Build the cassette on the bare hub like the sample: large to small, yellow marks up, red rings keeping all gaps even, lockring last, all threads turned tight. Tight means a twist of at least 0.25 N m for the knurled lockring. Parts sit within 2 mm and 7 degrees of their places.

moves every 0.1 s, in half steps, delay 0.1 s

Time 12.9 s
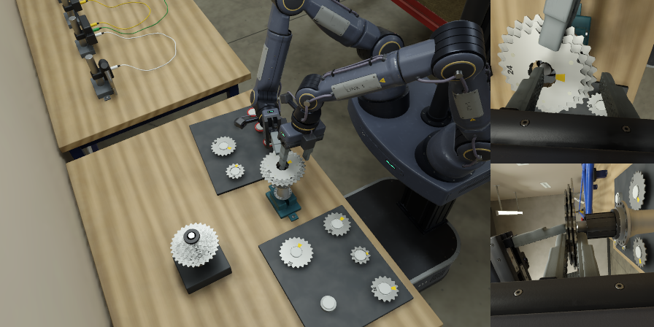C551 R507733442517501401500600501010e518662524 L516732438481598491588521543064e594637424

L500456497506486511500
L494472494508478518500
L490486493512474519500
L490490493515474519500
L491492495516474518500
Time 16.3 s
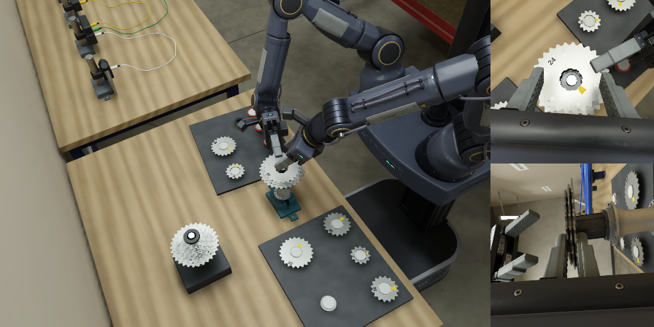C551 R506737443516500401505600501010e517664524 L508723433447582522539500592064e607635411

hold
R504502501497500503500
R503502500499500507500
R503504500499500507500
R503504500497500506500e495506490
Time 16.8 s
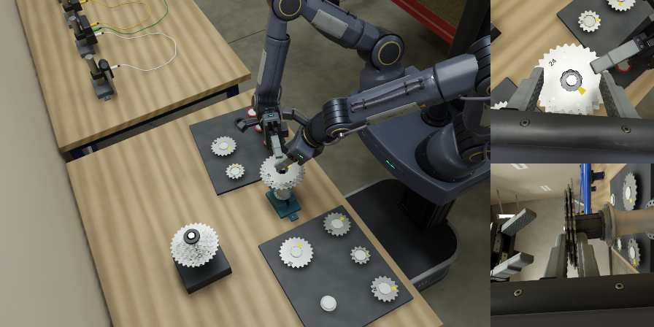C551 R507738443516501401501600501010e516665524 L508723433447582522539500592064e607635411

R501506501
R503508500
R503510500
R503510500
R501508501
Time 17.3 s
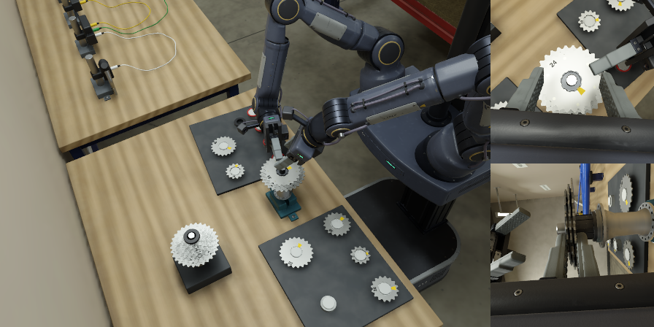C551 R507741443516500401500600500010e514667522 L508723433447582522539500592064e607635411

R501508501
R501508499
R501508499
R503508500
R503510500
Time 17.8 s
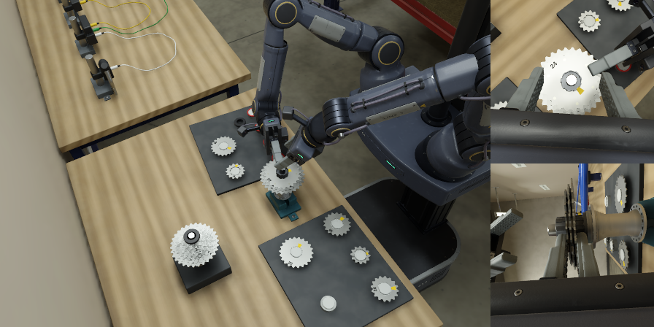C551 R506744443516500401500600500010e513670521 L508723433447582522539500592064e607635411

R503508500
R503504500
R503502500
hold
hold
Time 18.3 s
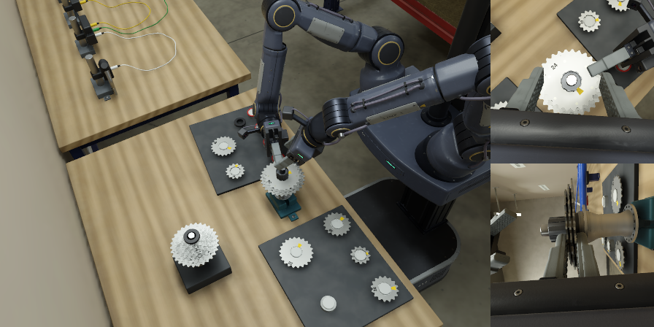C551 R507746443516500401500600500010e512672521 L508723433447582522539500592064e607635411

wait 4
R501496501
hold
hold
hold
R501498499499500501514
hold
hold
hold
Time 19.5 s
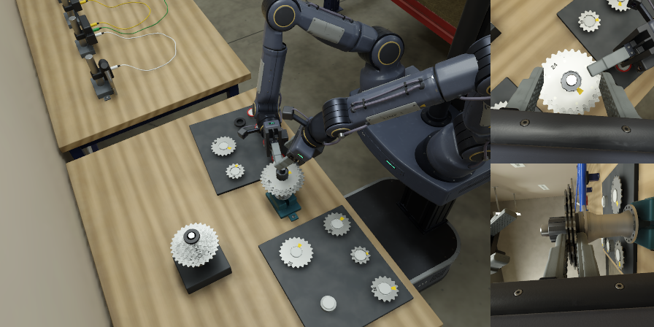C551 R506746443516500401499600500010e512671521 L508723433447582522539500592064e607635411

hold
hold
R500498514 L505500486500496500508
R497498541 L507504460500492500500
R493500557503502503500 L511506433501488501521
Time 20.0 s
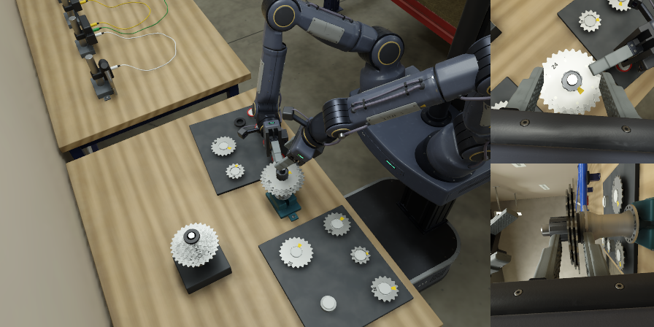C551 R506745445516500401499600500024e512671524 L509723431447582521537500593064e608635410

R492504561506506511503 L513508413501484501500
R493506554509510520505 L516516402500480500525e512508470
R497508538512514525500 L516524405500480500500
R496510527515516528509 L513540413500480500505
R498508523519514529500 L512560423500478500500
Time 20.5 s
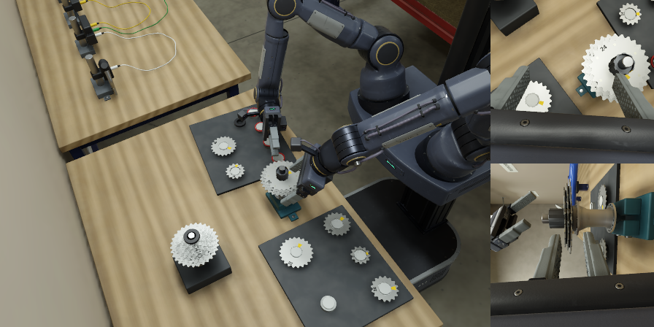C551 R504747459506510401484598508033e516665530 L512728407444582513522500598101e610637403

R498508523519514529504 L510576440499478501500
R498510523521514528500 L507584455499480501500
R499510521522512526503 L508590466500480500500
R499510521522510526500e524470495 L506594470500480500500
R498510523523510525504 L506584476499484501500
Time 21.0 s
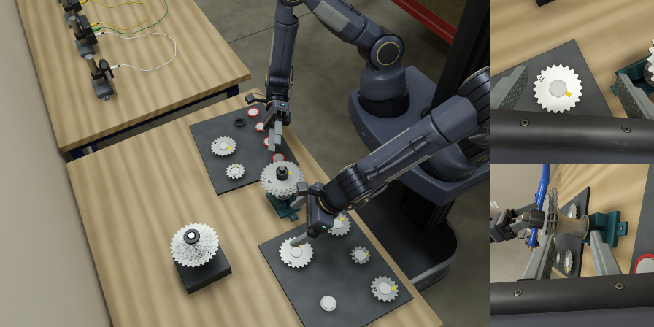C551 R503750465488528405461587530040e523656532 L514751393442582502502500600101e598645396

R498510523523510525500 L504568482499488501500
R498510523526508525504 L504550490500492500500
R498510523527508523500 L503534494
R498510526529506522504 L503518497
R499512524530504520500
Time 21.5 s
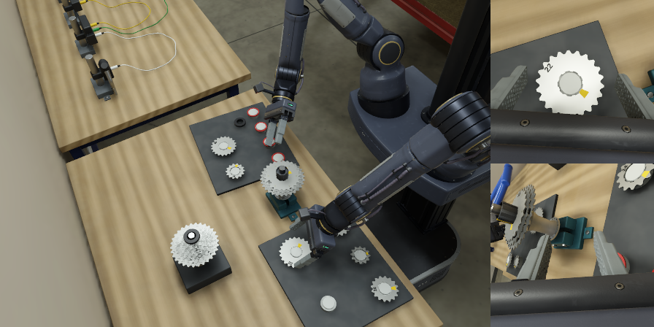C551 R502753471473546415447566553052e530649531 L514766389442582497494500600101e591653391

R498512526532504519500
R496512527533504518500
R496512527533502515500
R498512526534502513500 L501498501
R496512527536500509500
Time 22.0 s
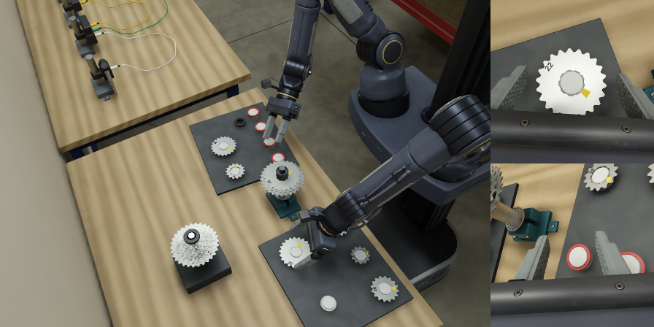C551 R501757478462564433440538570052e538643527 L514767389442582497494500600101e591653391

R496512527534498508500
R497512530536498506500
R498514528535496503500
R496516527533496501500
R496520524528496499500
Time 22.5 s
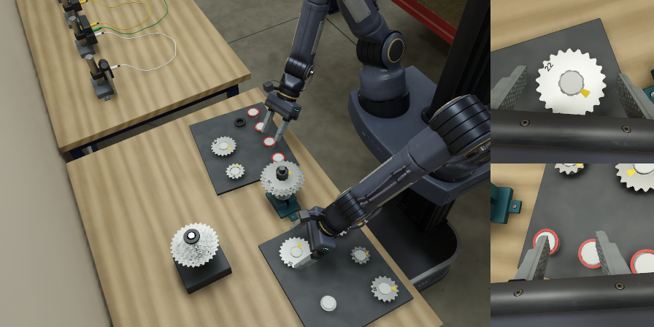C551 R500761486459580456436509577052e544639521 L514767389442582497494500600101e591653391

R498522517520496499500
R500522508510498498500
R502516504504498498500
R503508503
hold
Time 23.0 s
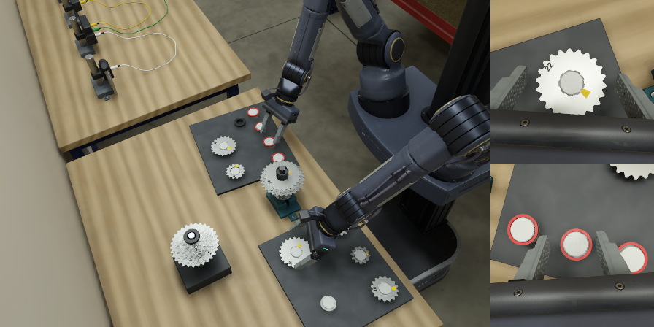C551 R499766489461586466434500575052e542641515 L514767389442582497494500600101e591653391

R501498501
hold
hold
R497514500
R494528500
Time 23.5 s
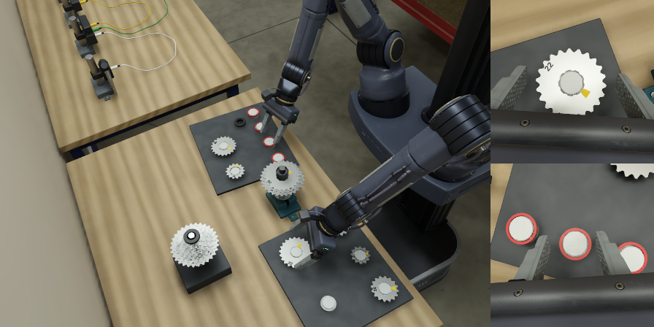C551 R499767489461586466434500575052e541642514 L514767389442582497494500600101e591653391

R496528502500502500500
R499520501
hold
hold
hold
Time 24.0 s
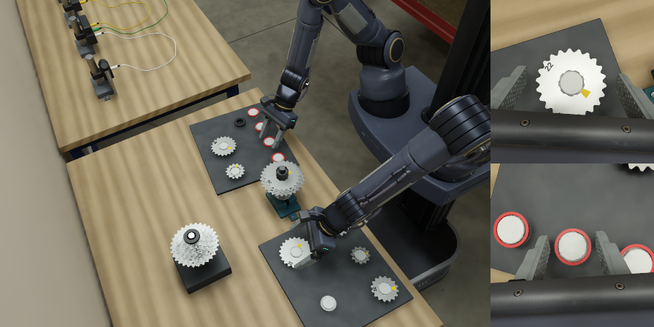C551 R498772489461586466435500576052e537645509 L514767389442582497494500600101e591653391

R503500500500500500460
R503500500500500500460
R501498501500500500460
hold
R501498501500500500460
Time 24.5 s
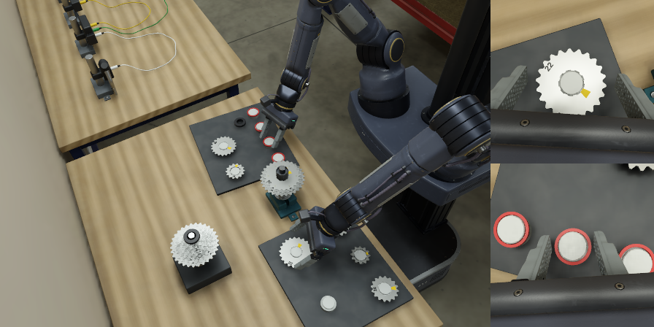C551 R498772489461586466435500576040e537645509 L514767389442582497494500600101e591653391

R501500501500500500490
R501496501499500501490
R501490501499500501490
R501480501
R501466499
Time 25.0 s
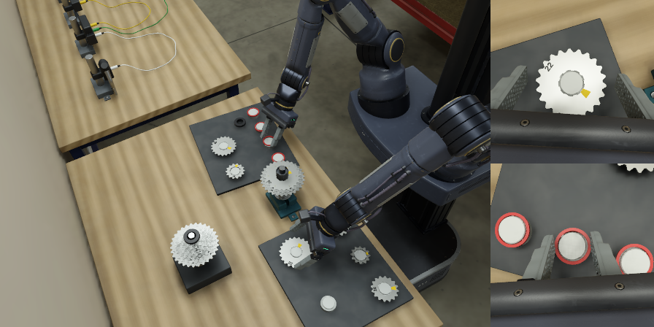C551 R498770489461585466435500576040e538644511 L514767389442582497494500600101e591653391

R505448486501500499500
R510432466501498499500
R513424449501498499500
R513422440503498497500
R513424437503496497500
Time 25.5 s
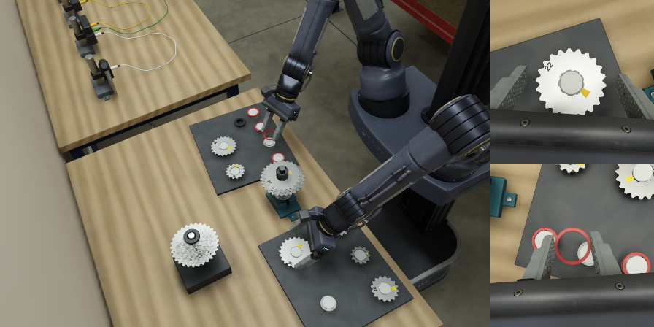C551 R500753479462587467434500575040e552635525 L514767389442582497494500600101e591653391

R512422435503496497500
R514428433503498497500
R515432429503498497500
R516444422e506496476
R516458413501496499500e499500458
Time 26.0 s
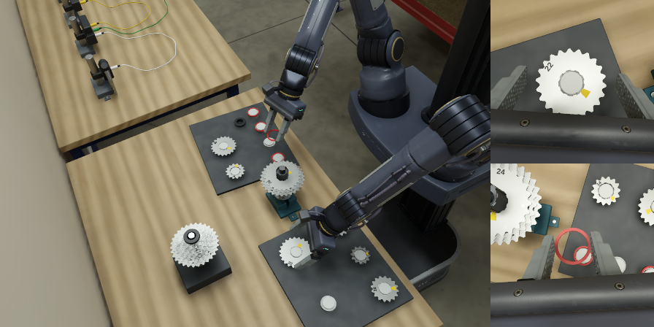C551 R503733459465588468432500574040e557633529 L514767389442582497494500600101e591653391

R516474408503496497500e489506442
R515488406503498497500
R513498413501498499500
R512506429
R509510453499498499500
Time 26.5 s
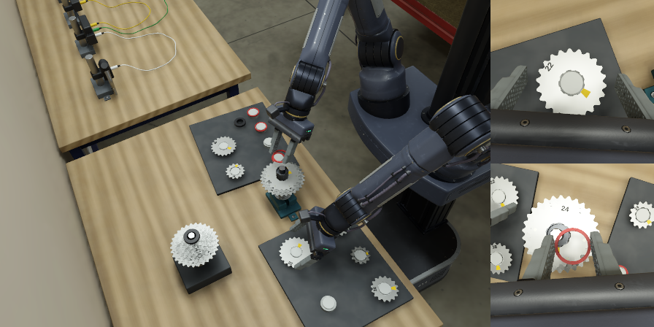C551 R507731435468590469431500572040e553635513 L514767389442582497494500600101e591653391

R505516480
R503514497
R500506503
R500500503
hold
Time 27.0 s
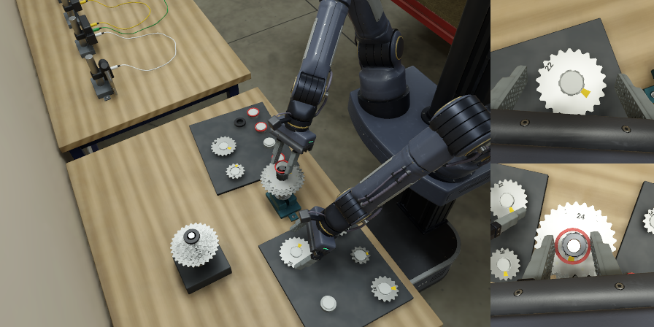C551 R507734432469590469430501572040e552636510 L514767389442582497494500600101e591653391

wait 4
R502500504
hold
hold
hold
R500500500 L501500501
R500504500 L500506503
R501508501 L499508501
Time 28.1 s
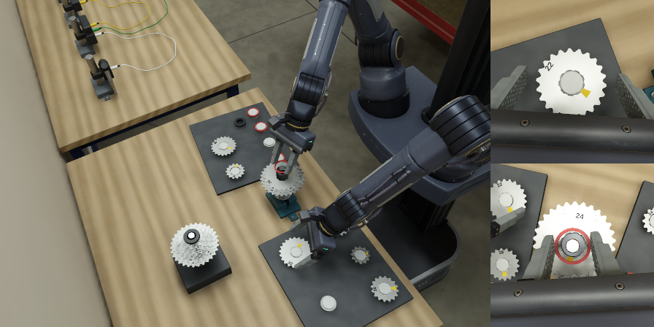C551 R507734432469590469430501572040e552637510 L514767389442582497494500600101e591653391

R500510503 L500508500
R501510501 L501510501
R501510501 L501510501
R501508501 L500508500
R501504501 L501508501
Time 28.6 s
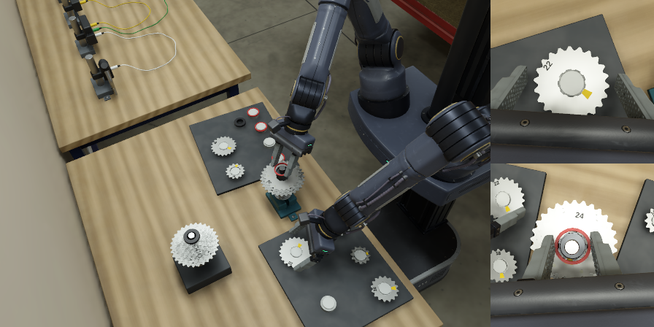C551 R507737433469590469430501572040e551637508 L514770389442582497494500600101e589656389

R503502503 L501510501
R503502503 L501510501
L500506503
R500502503
R500504503499500504500 L501498501499500501460
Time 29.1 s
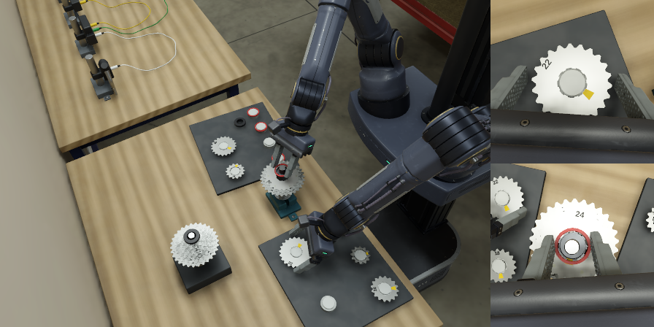C551 R507738433469590469430501572040e551637508 L514773389442582497494500600101e588657388

R500504503493500510500 L501498501499500501460
R500504503490500510500 L501500501500500500460
R500504503493500507500
R502506504 L501498501500500500460
R502508504 L501498501500500500490
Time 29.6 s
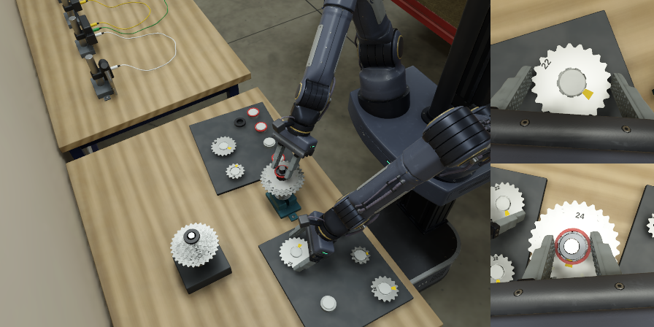C551 R507740433463586464430500571040e555636505 L514773389442581497494500600090e588657388

R500510503 L501498501500500500490
R500512503 L501498501500500500490
R500510503
R500510503
R500506503
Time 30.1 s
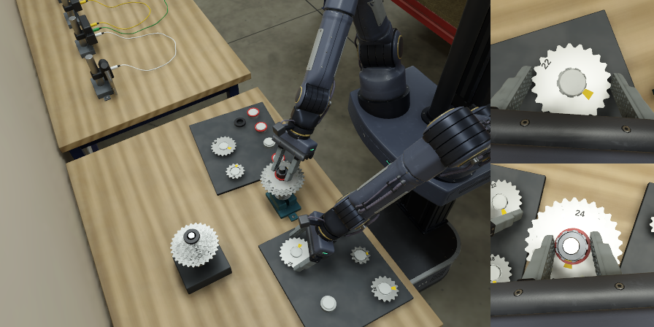C551 R507743433463586464430500571040e554637503 L514773389442581497494500600090e588657388

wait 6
L500498503
L499498504
hold
hold
L501498501
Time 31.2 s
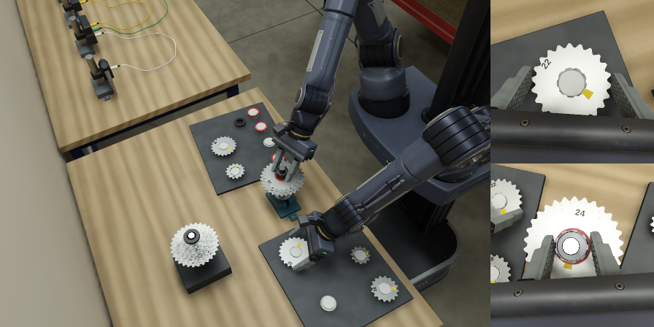C551 R507743433463586464430500571040e554637503 L514773390442581497494500600090e588657389

R502500504500500500510
hold
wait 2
R501494501
R501470501 L501492501
R502442504 L501482501
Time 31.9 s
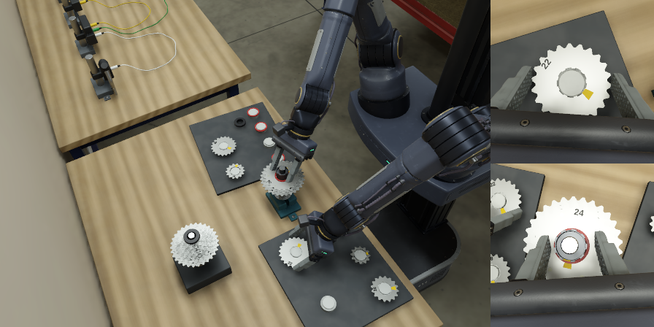C551 R507741433463586464430500571050e554636505 L514772389442581497494500600090e588657389

R502428518499498501500e509482558 L502466504
R501432537499496501500e512482569 L502448507500502500500
R499466568500492500500e508488579 L500424517500510500500
R498502592500486500503 L497406530500520497500
R498528603499484501500 L495396537498526496500
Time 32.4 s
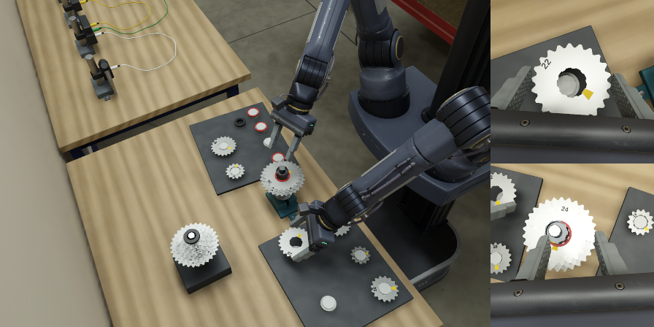C551 R506729446465585461426500567050e557633525 L513756393442582501502500600090e596647395

R500544599499484501500 L494396541498528496500e551462521
R499564579500484500500 L493406548501528496500e543474513
R497584561500484500500 L492416558501530496500
R498594545500484500500 L489438578498530496500
R500596535500486500500 L485460594498530496500
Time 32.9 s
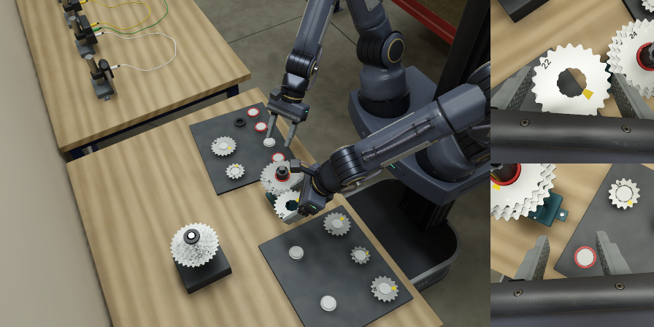C551 R506749466471585456416500555053e548637533 L511732408449584516529500596090e606639402

R501586528499488501500 L483480602500530497500
R503570520499490501500 L484494601500528497500
R503548511 L488504588499522499500
R500530506 L491508571499518499500
R501512501 L495514543
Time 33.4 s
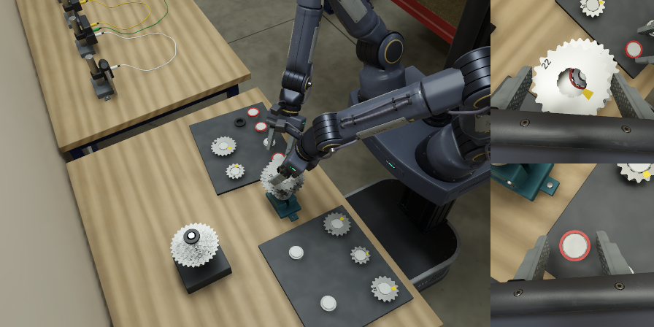C551 R506766471474584453413500549053e536644524 L507731433456586526551500586090e599639408

R501502499 L500516517500504500500
L503512503
hold
R501498501
hold
hold
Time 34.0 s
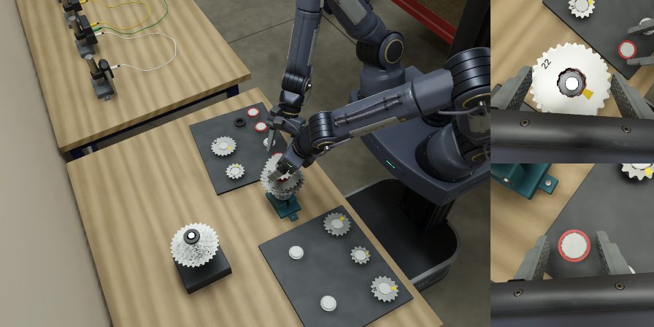C551 R505766471474584453413500549053e536644523 L507734435457586527552500585090e597640408

hold
R503500497
L503498500
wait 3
R503500500 L503500500
R501504501 L503504500
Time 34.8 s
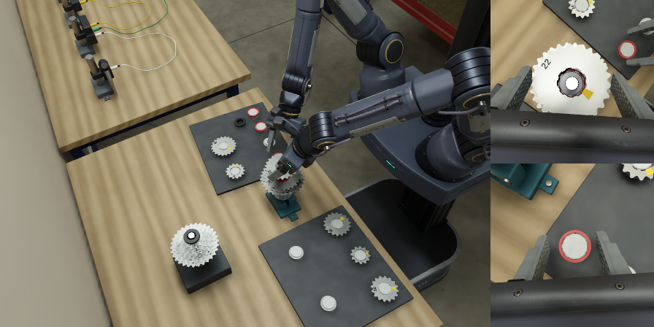C551 R506767471474584453413500549053e536644522 L507734435456586527552500585090e597640408

R500508500 L503508500
R500510500 L501510501
R500510500 L501510501
R500510500 L503510500
R500510500 L503508500
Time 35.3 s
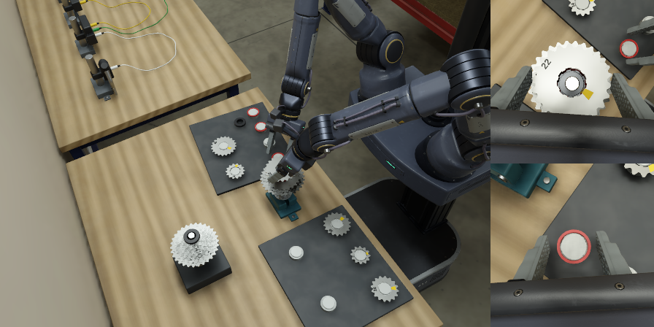C551 R505770471474584453413500549053e534646520 L507737435457586527552500585090e595641408

R503508500 L503504500
R503508500 L503502500
R501510501
R500508500 L503502500
L503502500
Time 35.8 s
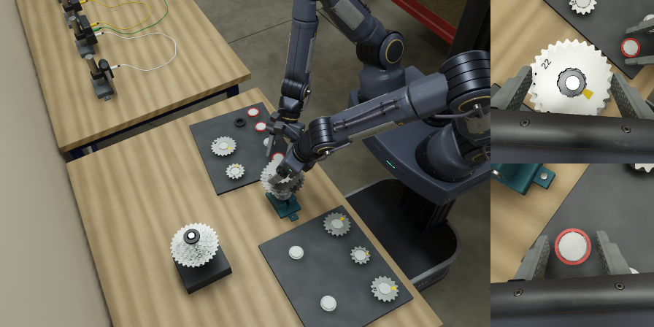C551 R505772471474584453413500549053e532648517 L507738435456586527552500585090e595641407

R503500500500500500460 L504502501503500503500
R503498500500500500460 L503504500506500508500
R503498500500500500460 L501504499506500511500
R503498500500500500460 L501502499505500510500
R501498501500500500490 L503502500503500506500
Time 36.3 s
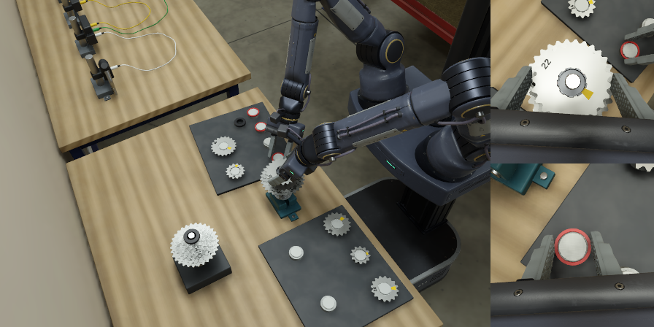C551 R505772471474584453413500549040e532648517 L507739435451582530552500585090e596643403

R501498501500500500490 L503506500
R501500499500500500490 L503510500
R501500499 L503510500
L503510500
L501508501
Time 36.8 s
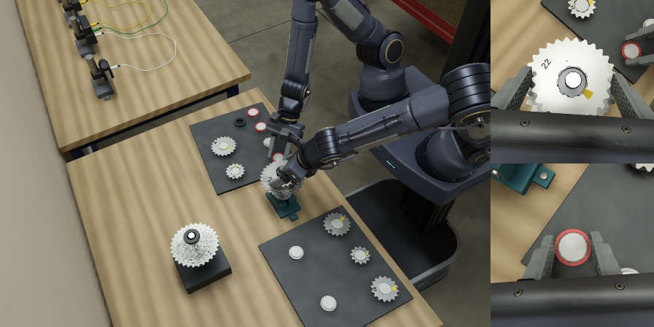C551 R505772471474585453413500549040e532648517 L507742435451581531552500585090e595644402

L501506501
hold
L503498500
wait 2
L501498499500500500510
L500498500500500500509
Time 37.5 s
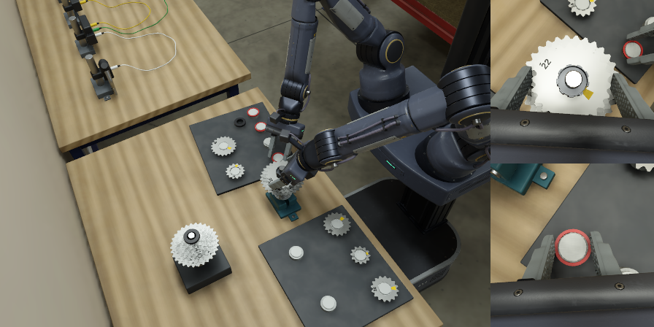C551 R505772471474585453413500549040e532648517 L507743435451581531552500585090e594644402

hold
L503498500
hold
hold
R501496501 L501484501
